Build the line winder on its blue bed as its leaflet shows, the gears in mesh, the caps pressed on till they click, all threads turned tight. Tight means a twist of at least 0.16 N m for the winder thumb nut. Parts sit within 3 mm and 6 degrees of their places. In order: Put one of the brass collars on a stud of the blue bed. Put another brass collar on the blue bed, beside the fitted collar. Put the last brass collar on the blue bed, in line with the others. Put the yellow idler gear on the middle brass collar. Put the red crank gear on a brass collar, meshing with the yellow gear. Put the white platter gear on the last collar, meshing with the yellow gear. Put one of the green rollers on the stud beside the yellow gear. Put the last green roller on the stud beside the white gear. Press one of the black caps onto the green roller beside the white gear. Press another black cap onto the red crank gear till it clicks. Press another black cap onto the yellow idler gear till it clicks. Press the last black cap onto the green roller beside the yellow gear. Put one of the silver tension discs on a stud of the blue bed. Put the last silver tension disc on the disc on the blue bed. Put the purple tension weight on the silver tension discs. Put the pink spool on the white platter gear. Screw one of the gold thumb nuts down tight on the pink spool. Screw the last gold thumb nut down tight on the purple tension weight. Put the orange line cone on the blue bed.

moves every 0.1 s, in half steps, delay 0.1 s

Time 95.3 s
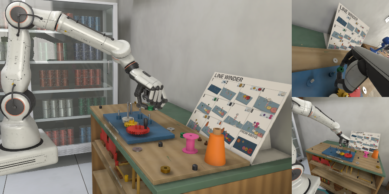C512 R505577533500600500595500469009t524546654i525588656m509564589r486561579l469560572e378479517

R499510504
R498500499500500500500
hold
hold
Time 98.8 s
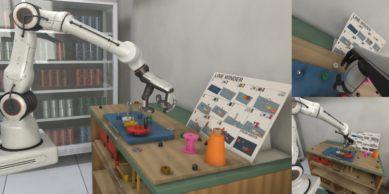C512 R517578525499600499599501516021t524537655i524596657m509561605r486557592l469556582e388480515

R536498469503460499500l500499502
R539500468503456499500l500499501
R543504463503452499500
R547510458502448501500
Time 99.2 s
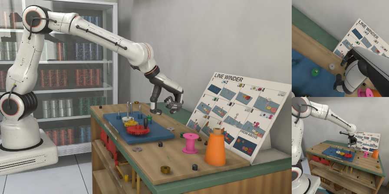C512 R525577518500600499589501546021t524537655i524596657m509562605r486557594l470555584e402485510

R550516455502444501500
R549522457503444499500
R543530461503450499500
R537540467502456501500
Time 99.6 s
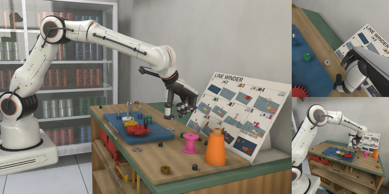C512 R536581509501600499562500578021t524537655i524597657m509562605r486557594l470555584e422498502

R524538477501470503500
R511534489502486501500
R501518496
R498506499500500500500
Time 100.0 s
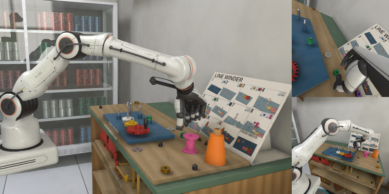C512 R541589505500600500546500589021t524537655i524597657m509562605r486557594l470555584e431507498

hold
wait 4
R497496501
hold
hold
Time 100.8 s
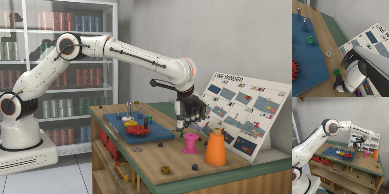C512 R541589505500600500547500589021t524537655i524597657m509562605r486557594l470555584e431507499

hold
R496506500
R496518500
R497526501
R498528499
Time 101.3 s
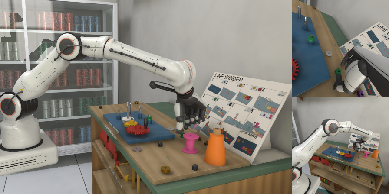C512 R540592505500600500547500589021t524537655i524597657m509562605r486557594l470555584e431507499

R497524501
R497516501
R497508501
hold
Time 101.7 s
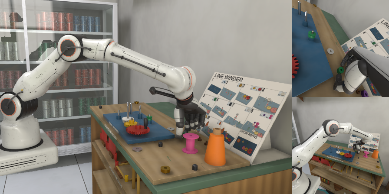C512 R540597505500600500547500589021t524537655i524596656m509562605r486557594l470555584e432508498

hold
Rt500503500i500497500
Rt500508500i501492500
Rt500501500i500499500
Rt500502499i500498499m500500499r500500498l501500499
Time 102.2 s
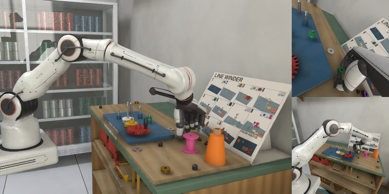C512 R540597505500600500547500589015t524541655i524592656m509562605r486557594l470555584e432508498

Rt501503498i501497498m500500495r500500496l501501496
Rt501505498i501495498r500500496
Rt501504499i501496499m500500495r500500496l501501496
Rt499497502i499502502m500500505r500500503l500499504
Rt500498501i500501501m500500505l500499504
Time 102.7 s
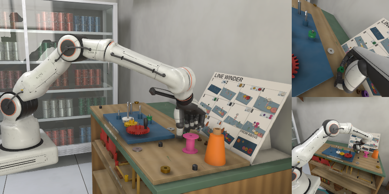C512 R540597505500600500547500589009t525545653i525589655m509562599r486557589l470557580e432508498

Rt500501500i500498500m500501501r499501500l500500501
R498496499t501506498i501494498m500500495r500500496l501501496
R498488499t500502501i500499501m500500502r500500502l500500501
R497480501t500500501i500501501r500500503
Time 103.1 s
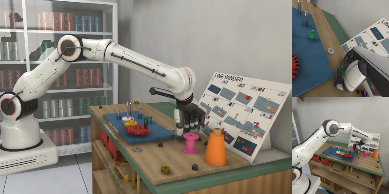C512 R540597505500600500547500589009t525545654i525588655m509562601r486557590l470556582e432508498

R494468504t500502499i500498499m500500502r500501501l500500501
R486458509t500505498i500495498m500500495r500500496l501501496
R471444519i501495498r500500496
R457436528t500505499i501495498m500500495r500500496l501501496
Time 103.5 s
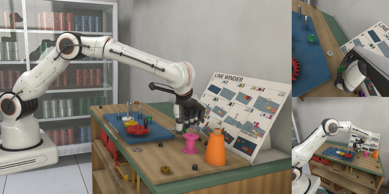C512 R538590507500600500547500588007t525546654i525588656m509561601r486557590l470556581e428504500

R442432537i501495498m500500496r500500496l501501497
R428434545m500500496r500501496l500501497
R422440551t501505498m500500496r499501496l500501497
R419444552m500500496r499501496l500501497
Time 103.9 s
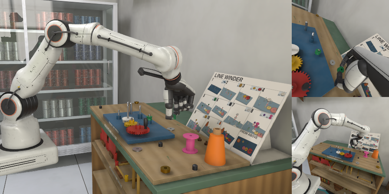C512 R526577515501600500547500588007t524546654i525588656m509562595r486558585l470558577e413491505

R416452553m500500496r499501496l500501497
R416458555
R413464556i501494498m500502498r500502498l500501498
R413468556
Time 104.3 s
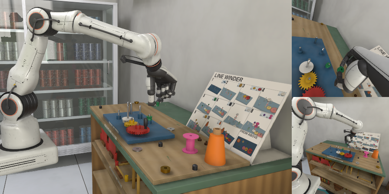C512 R508567526501600500547500588007t525546654i525588656m509562591r486559581l469559573e393482511

R413476556
R411484557m500501499r500502499
R410494559
R410504559
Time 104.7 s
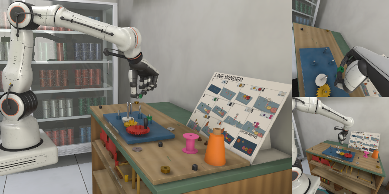C512 R489563538501600500547500588008t525546654i525587656m509564589r486561580l469560572e374478514

R416524553
R425542548
R447556535
R468558520
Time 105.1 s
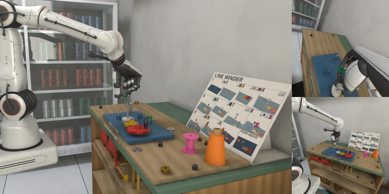C512 R472569549501600500547500588008t525546654i525587656m509564589r486561579l469560572e361478515

R484550507
R492538503
R497520501
hold
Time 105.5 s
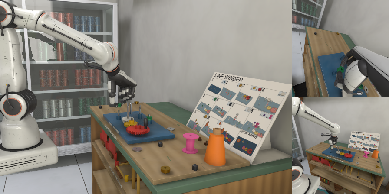C512 R469579551500600500547500588008t525546654i525587656m509564589r486561579l469560572e362478515

hold
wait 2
R503500499
hold
hold
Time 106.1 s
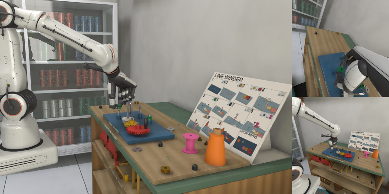C512 R469579551500600500547500589008t525546654i525587656m509564589r486561579l469560572e362478515

hold
R499504497
R497508497
R497510497
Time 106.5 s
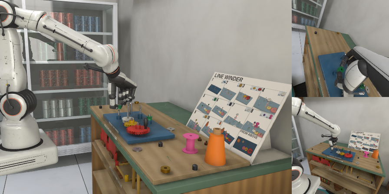C512 R469580551500600500547500589008t525546654i525587656m509564589r486561579l469560572e362478515

R499510497
R500510500
R500510500
R498516499
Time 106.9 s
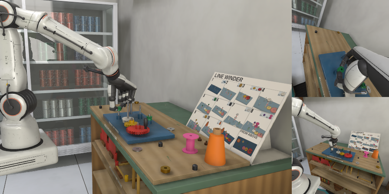C512 R469582551500600500547500588008t525546654i525587656m509564589r486561579l469560572e363478515

R498518499
R499520497
R499520497
R498518499
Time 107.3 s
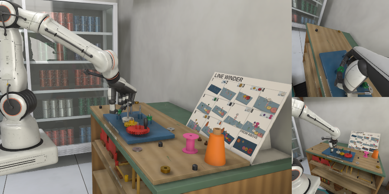C512 R469587551500600500547500588008t525546654i525588656m509564589r486561579l469560572e365478515

R498512499
R499506497
hold
hold
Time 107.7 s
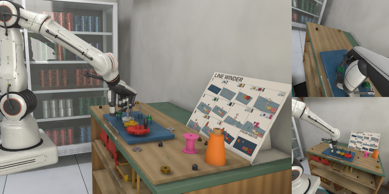C512 R469588551500600500547500589008t525546654i525588656m509564589r486561579l469560572e366478515

R498500499t500504499i501496498
Rt500501500i500498500
R498498499t500499500i500501500
R498494499i500501500
R500484500t500498500i500502500
R499472502t500497500
R492460514500504500500t500494500i499505500m500499502r500499502l500499502
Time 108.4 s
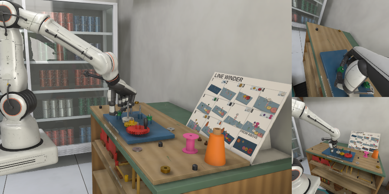C512 R469586551500600500547500588012t525544654i525590656m509564589r486561579l469560572e364478515

R485454533500510500500t500493500i499506500m500499508r500500505l500500504
R473458558498516499500t499495500m500497511r500499506l500498505
R463470576498522499500m500499510r500499504l501497508
R460482583500524500500m500500507r500496506
